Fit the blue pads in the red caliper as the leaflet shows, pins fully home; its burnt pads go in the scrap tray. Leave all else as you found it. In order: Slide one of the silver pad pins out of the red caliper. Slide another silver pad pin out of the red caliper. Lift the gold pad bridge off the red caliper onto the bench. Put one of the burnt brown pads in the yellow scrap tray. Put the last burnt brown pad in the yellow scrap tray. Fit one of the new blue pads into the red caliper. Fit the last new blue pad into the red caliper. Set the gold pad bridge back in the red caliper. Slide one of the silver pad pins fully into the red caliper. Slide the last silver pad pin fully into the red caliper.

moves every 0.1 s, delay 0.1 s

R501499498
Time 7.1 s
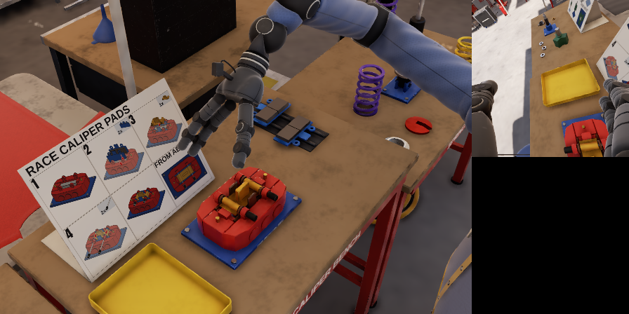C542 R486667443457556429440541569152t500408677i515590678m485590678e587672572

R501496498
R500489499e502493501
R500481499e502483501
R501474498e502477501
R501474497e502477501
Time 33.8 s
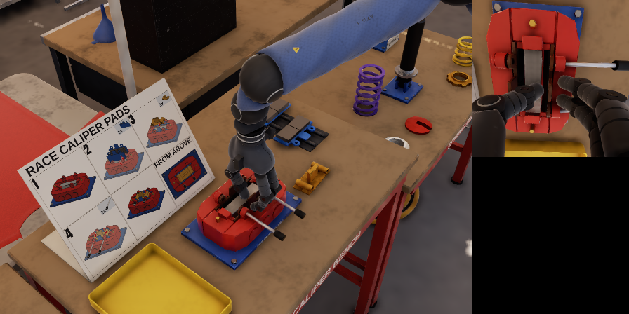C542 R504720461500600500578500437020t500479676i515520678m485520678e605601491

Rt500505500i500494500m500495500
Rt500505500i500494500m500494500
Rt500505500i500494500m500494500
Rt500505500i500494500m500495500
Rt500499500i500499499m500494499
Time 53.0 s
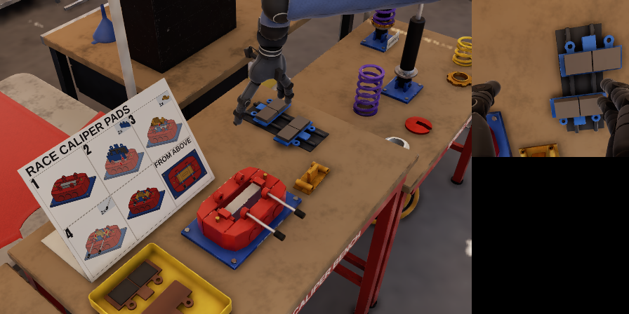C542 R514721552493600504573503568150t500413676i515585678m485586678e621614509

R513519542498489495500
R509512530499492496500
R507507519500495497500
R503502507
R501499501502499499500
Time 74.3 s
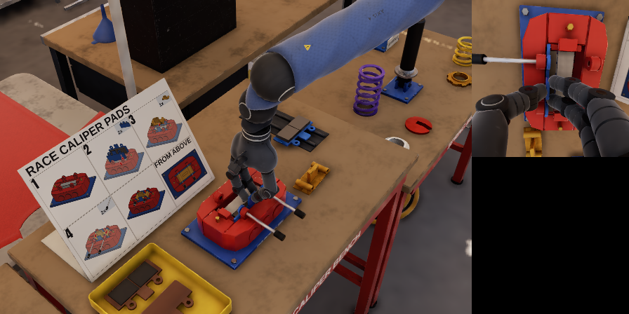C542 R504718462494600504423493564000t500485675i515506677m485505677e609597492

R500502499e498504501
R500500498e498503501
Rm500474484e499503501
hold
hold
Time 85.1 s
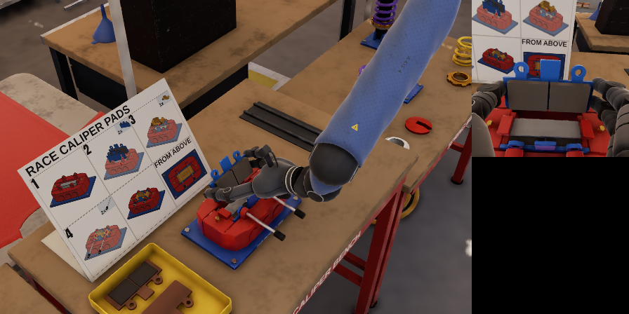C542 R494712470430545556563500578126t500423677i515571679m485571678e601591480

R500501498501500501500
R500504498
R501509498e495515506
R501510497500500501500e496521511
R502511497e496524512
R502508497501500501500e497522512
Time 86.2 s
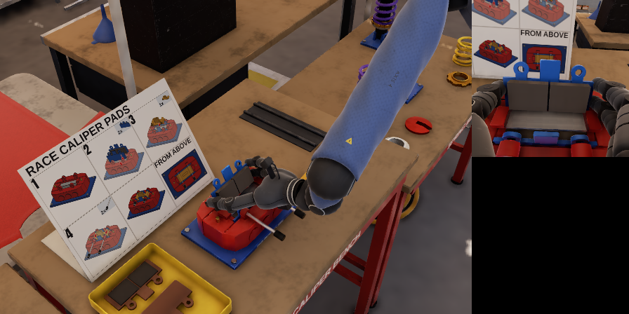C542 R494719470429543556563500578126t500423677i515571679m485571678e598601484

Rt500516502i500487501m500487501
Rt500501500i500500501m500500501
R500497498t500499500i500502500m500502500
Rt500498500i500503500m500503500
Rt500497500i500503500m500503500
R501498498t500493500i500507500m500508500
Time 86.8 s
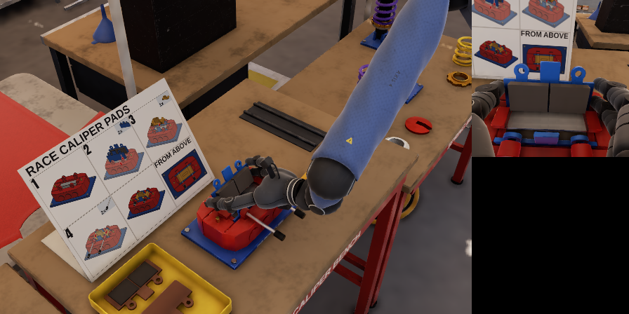C542 R494718470429543556563501578131t500421677i515574679m485574678e598601484

R504494495t500496500i500507500
R508489492
R510487490t500501500
R510488491
R506492494
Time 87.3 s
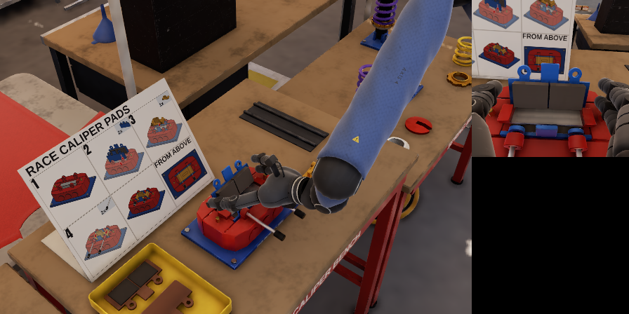C542 R497715468429543556562501578144t500416677i515582679m485582678e599598483

hold
R500499498
hold
hold
hold
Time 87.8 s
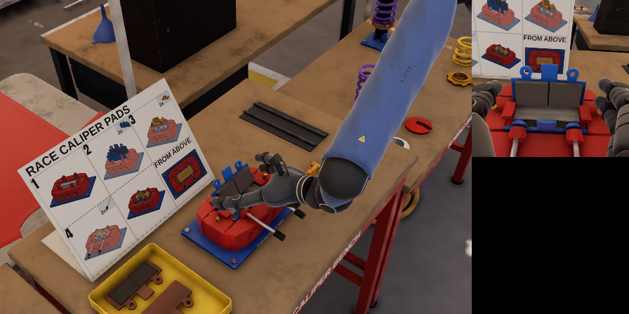C542 R499713466429543556563501578144t500416677i515582679m485582678e599596482

R499498499497502500500t500509500i500493500m500492500
R498497499493504500500t500512500i500489500m500489500
R497494500487506500500t500511500i500490500m500489500
R497493501482508500500t500506499i500490499m500489499
R496492502479510500500t500504500i500490500m500489500
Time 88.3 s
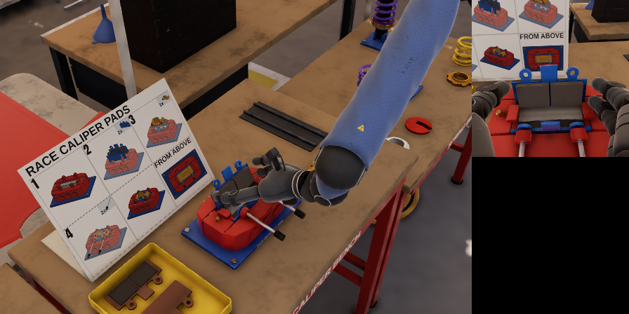C542 R498712467433550555568511573120t500428677i515571679m485571678e602596485

R495492502478511500500t500505500i500489500m500488500
R495492502479512499500t500507500i500489500m500487500
R495492502479513498500t500508500i500489500m500488500
R494491502479514498500t500508500i500489500m500488500
R494491503480515498500t500508500i500488500m500488500
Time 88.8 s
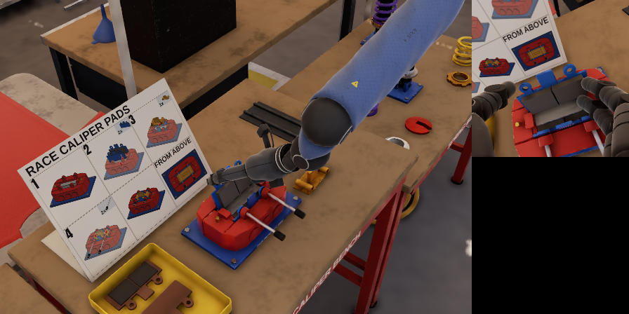C542 R496709468446571545582533547093t500437677i515554678m485552678e612598495

R495492503481515497500t500509500i500488500m500488500e505507507
R495493502481516496500t500509500i500488500m500488500
R495492502482517496500t500509500i500488500m500488500
R494492502483517495500t500511500i500487500m500488500
R494493503484518495500t500512500i500487500m500488500e492504497
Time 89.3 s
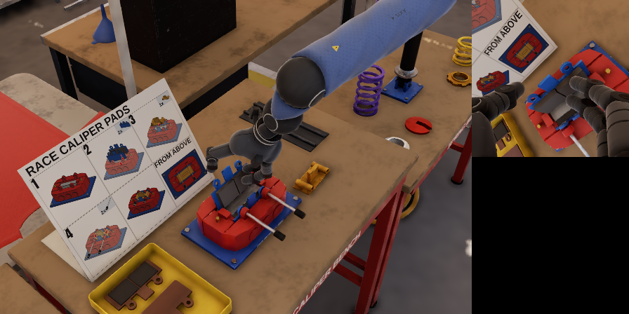C542 R494706470462587531593537509062t500451677i515536679m485534678e614602498

R494493503485518494500t500512500i500488500m500495500e490494489
R495492503486519493500t500512500i500494500m500495500e487490485
R495492502486519493500t500513500i500496500m500496500e485489483
R495493503487519492500t500509500m500499500e482492481
R495493504488520491500t500506498i500494498m500493498e479493478
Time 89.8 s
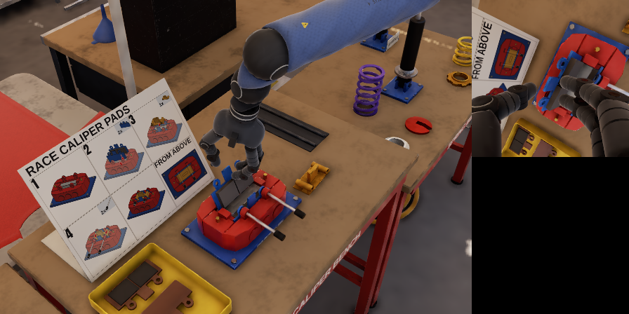C542 R491704472482597515592522469031t500470677i515523679m485524678e609598493

R494493503489519491500t500504500i500499500m500499500e477495477
R495493502490518491500t500506498i500496498m500496499e477495476
R497495502493514493500t500512497i500493498m500493498e481500482
R498496501496509496500t500500501i500502501m500502501e486504490
R499498500498504498500
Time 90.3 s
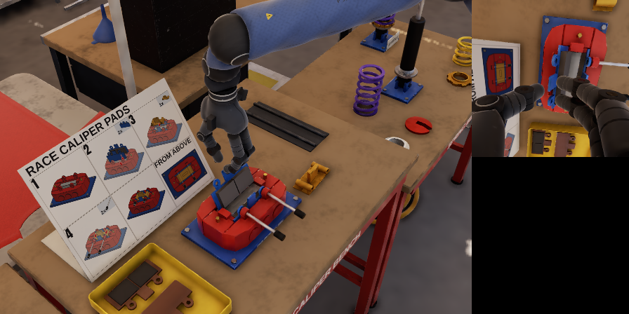C542 R489701473499600500579501439013t500481675i515517677m485517677e599595481

hold
hold
Ri500501500
hold
R501503498
R501509498
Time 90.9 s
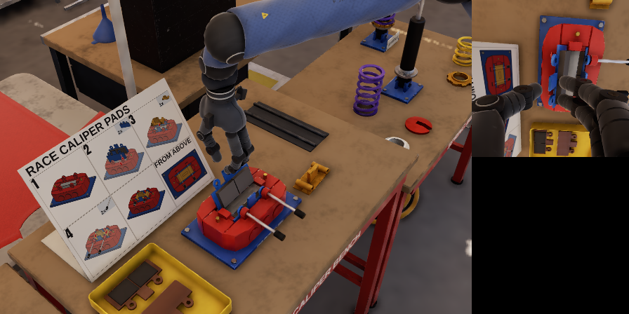C542 R489701473500600500579500438024t500476677i515522678m485522678e598595481

R502514497
R504516496
R506511494
R506505494
hold
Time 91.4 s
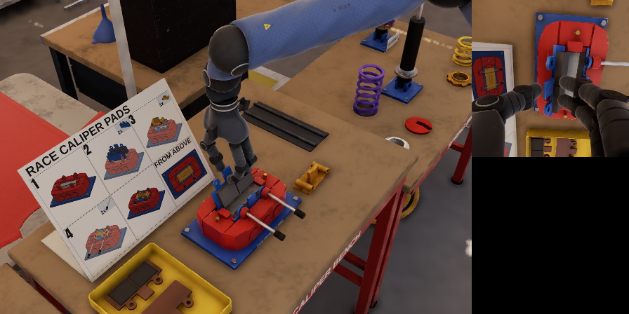C542 R491708472500600500579500438024t500476677i515522678m485522678e599599484

hold
R500499498
hold
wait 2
Rt500506500i500494500m500494500
R500499499
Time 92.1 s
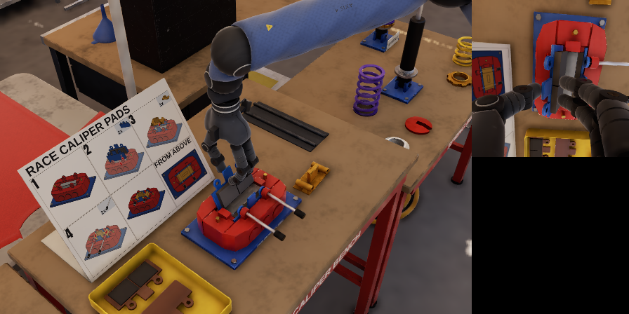C542 R491708471500600500579500438024t500476677i515522678m485522678e599599484

Rt500506500i500494500m500494500
Rt500506500i500494500m500494500
Rt500506500i500494500m500494500
Rt500506499i500494499m500494499
Rt500506499i500494499m500494499
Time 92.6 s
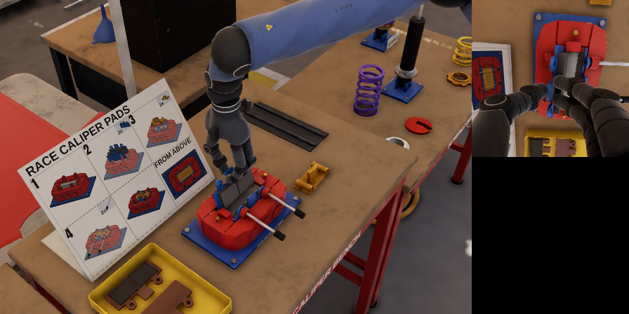C542 R491708472500600500579500438005t500486677i515513679m485513679e599599484

Rt500506497i500495498m500496498
Rt500515493i500488495m500489495
Rt500524487i500481491m500481491
Rt500527485i500478489m500479490
R500498499m500479490
R501496498t500524487
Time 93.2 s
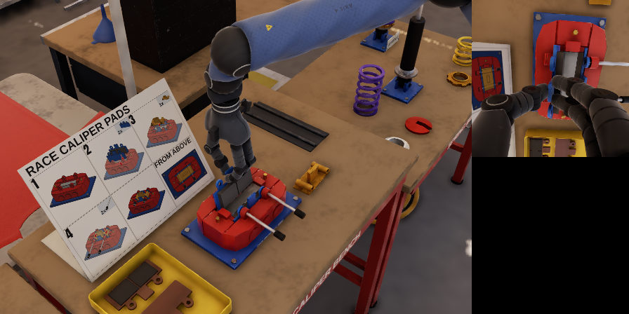C542 R491708471500600500579500438000t500489676i515511678m485511678e599599484

R502494497
R505492494502500502500
R508490492504500504500
R511492490506500508500
R511493489508501510500
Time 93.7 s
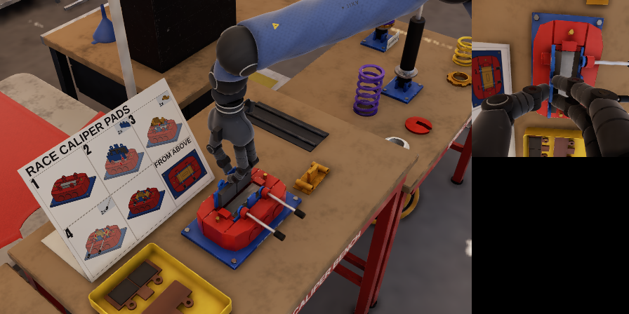C542 R494706470496600503578505438000t500490675i515511678m485511678e605596488

R509495490507501509500
R505496492505500506500
R502498495
R501498497501500501500
hold
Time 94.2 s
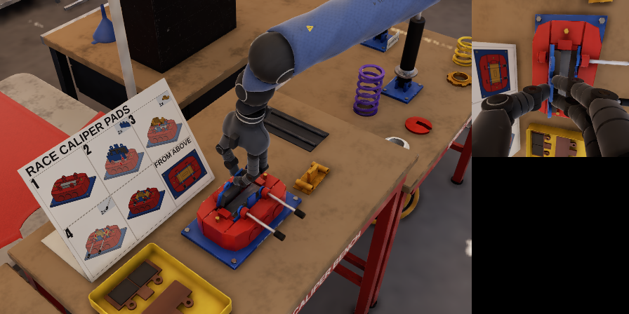C542 R497705467485598512577520439000t500490675i515511678m485511678e610594491

hold
R500497499i500478489m500478489
R499499500
R498501501500501501500
R498502501
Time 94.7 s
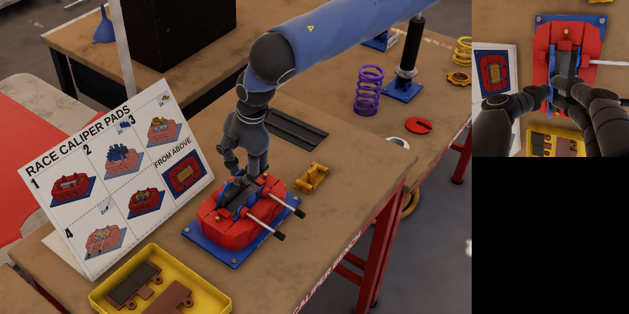C542 R497706467484598512576520439000t500490675i515511678m485511678e610594491

R499503500
R499503498
R500503497501500501500e498502500
R501502497e499501500
R503500497
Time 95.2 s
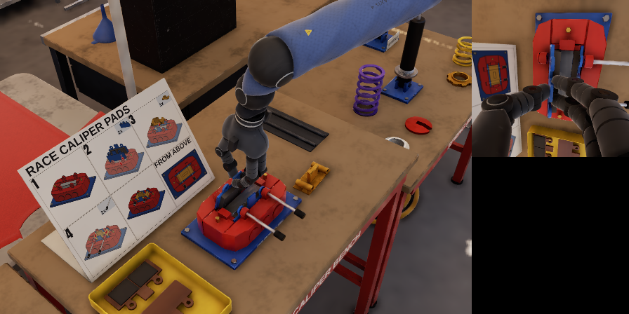C542 R496708468483598512576521438000t500490675i515511678m485511678e610595491

R503498497
R503498498t500522489
R501498499500500499500
R499498498499500498500
R497498497498500498500
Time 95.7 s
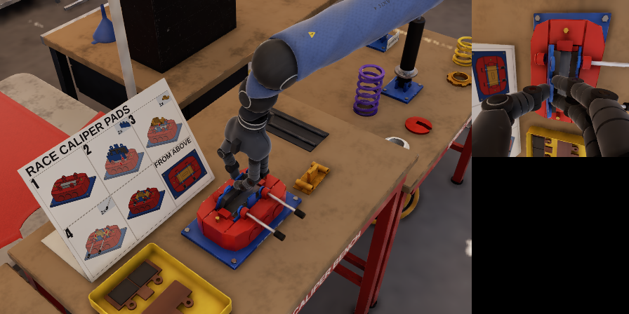C542 R497709467483598513576521438000t500490675i515511678m485511678e611595492

R497498499497500497500
R497498501496500496500
R496499503495500494500
R495499504495500493500
R495499504495500492500
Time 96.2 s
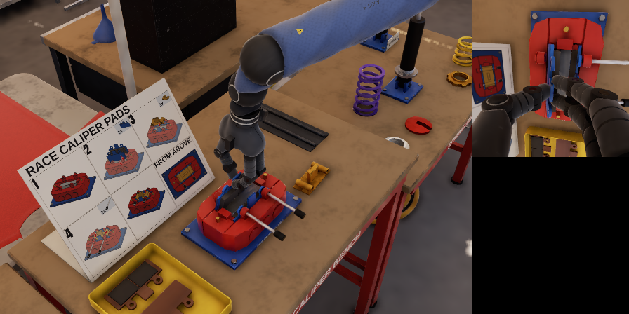C542 R495709468490599507577512437000t500490675i515511678m485511678e607597490

R495499503495500493500
R495499503495500494500
R496500502495500495500
R497502501496500495500
R498503501i500477488m500477488
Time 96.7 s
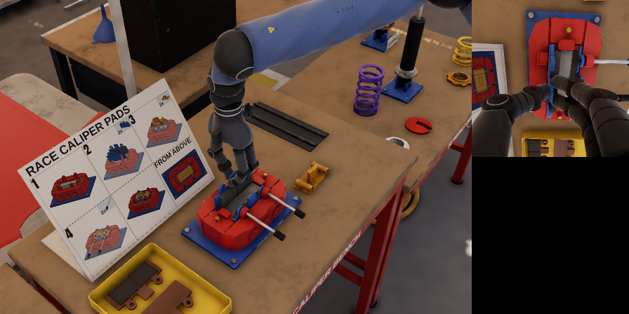C542 R493710470502600497577497437000t500490675i515511678m485511678e599600485

R498503499
R500502499
R501503499
R500503499
R500504499
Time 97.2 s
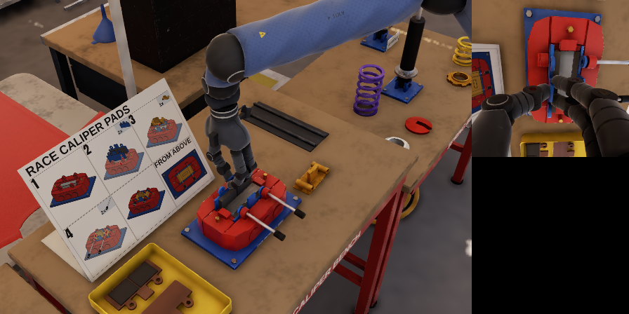C542 R493713470505600495577493437000t500490675i515511678m485511678e597603484

R500504498
R500504498
R500503498
R500503499
R500504499
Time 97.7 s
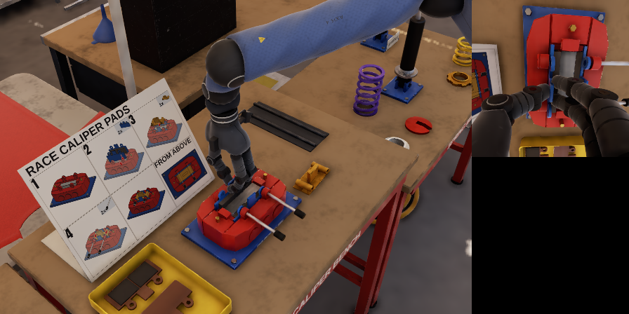C542 R493716470505600496577494437000t500490675i515511678m485511678e596604485

R500504499
R500503498
R500502498
R500501499t500521490
R500501499
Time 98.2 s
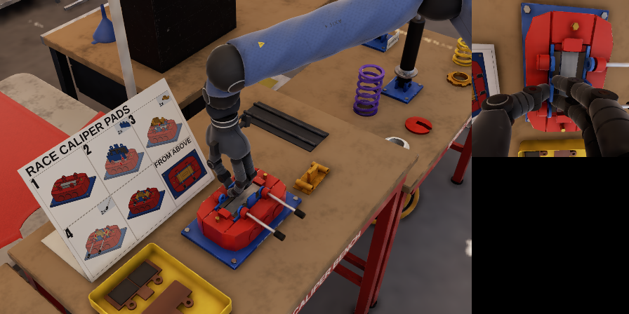C542 R493719470505600495577494437000t500490675i515511678m485511678e596606486

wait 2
R500499499t500516492i500482491m500482491
Rt500505498i500494498m500494498
Rt500499500i500501500m500501500
R500498499t500498500i500502500m500502500
Rt500497500i500503500m500503500
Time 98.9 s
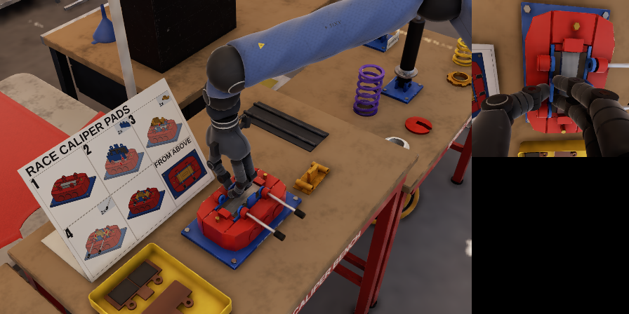C542 R493720470505600495577494437002t500489676i515513679m485513679e596607486

R500498498t500496500i500503500m500503500
R501494498t500487500i500511499m500511499
R501488498t500480500i500518499m500518499
R502482499501498501500t500481501i500518500m500518500e503489496
R505479500502495502500i500512500
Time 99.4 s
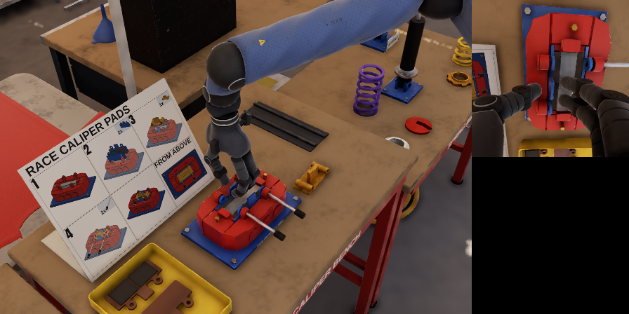C542 R493716470504600496578494437039t500469676i515530678m485530678e597604485

R512479503504489504500
R519483506507482506500t500498500
R526491509510475508500
R532497510512470510500t500499500
R535502511514468510500
